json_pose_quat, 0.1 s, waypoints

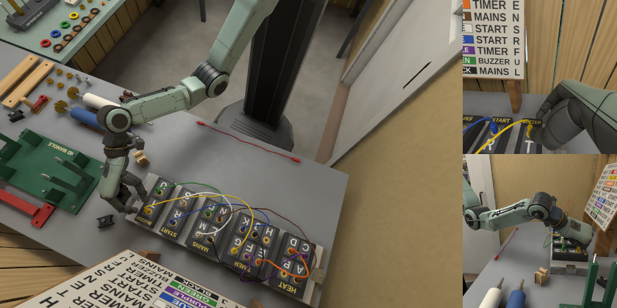R 787 -60 119, 9 54 -84, 99 -13 3, 10, tips 19 35 149, 21 76 149, 8 54 77, -14 50 71. Base. Camera 789 249 852, -36 -19 -91, -50 86 2
{"arm": {"position": [0.787, -0.060, 0.119], "rotation": [0.178, -0.717, -0.635, -0.224], "gripper": 0.010, "thumb": [0.019, 0.035, 0.149], "index": [0.021, 0.076, 0.149], "middle": [0.008, 0.054, 0.077], "ring": [-0.014, 0.050, 0.071]}, "base": [0.000, 0.000, 0.000]}

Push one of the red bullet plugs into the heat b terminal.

{"arm": {"position": [0.784, -0.074, 0.169], "rotation": [0.147, -0.674, -0.683, -0.242], "gripper": 0.013, "thumb": [0.019, 0.034, 0.148], "index": [0.020, 0.078, 0.150], "middle": [0.008, 0.052, 0.088], "ring": [-0.014, 0.049, 0.079]}}
